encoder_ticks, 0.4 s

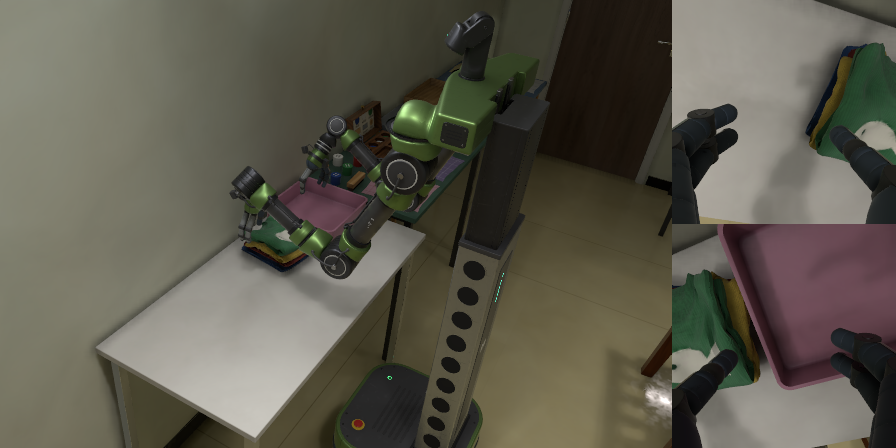R joints 1 16 107 41 -102 117, 573 -160 198, 12 1 -99, -23 -97 -4, 80, tips 0 -49 146, 12 47 146, -12 48 147. L joints 5 19 104 44 -107 111, 582 192 200, 12 -1 -99, 16 -99 3, 79, tips 0 49 145, 12 -47 147, -12 -48 147. Torso joints 649. Base. Camera -384 1524 1328, 38 -74 -55, -87 -49 8
2064,2232,3267,2513,884,3374,80,0,-49,146,12,47,146,-12,48,147,2110,2259,3232,2544,835,3306,79,0,49,145,12,-47,147,-12,-48,147,649,0,0,2048

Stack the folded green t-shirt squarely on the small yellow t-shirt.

2121,2200,3336,2529,842,3370,80,0,-49,145,12,48,146,-12,48,147,2179,2224,3309,2560,796,3308,79,0,49,145,12,-47,147,-12,-48,147,649,0,0,2048
